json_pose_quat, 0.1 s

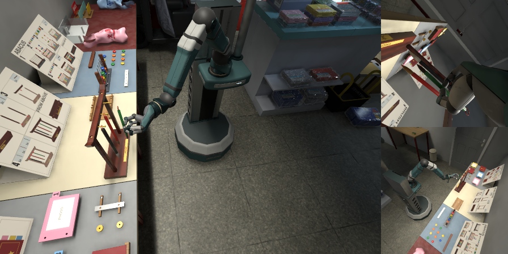R 456 -579 988, 0 -100 8, 100 1 8, 0, tips 18 34 106, 19 53 108, 7 45 65. Base. Camera 943 -454 1576, -57 19 -80, 26 96 4
{"arm": {"position": [0.456, -0.579, 0.988], "rotation": [0.540, 0.497, 0.460, -0.500], "gripper": 0.000, "thumb": [0.018, 0.034, 0.106], "index": [0.019, 0.053, 0.108], "middle": [0.007, 0.045, 0.065]}, "base": [0.000, 0.000, 0.000]}

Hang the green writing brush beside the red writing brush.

{"arm": {"position": [0.438, -0.582, 0.987], "rotation": [0.523, 0.499, 0.464, -0.512], "thumb": [0.018, 0.037, 0.105], "index": [0.020, 0.050, 0.105]}}
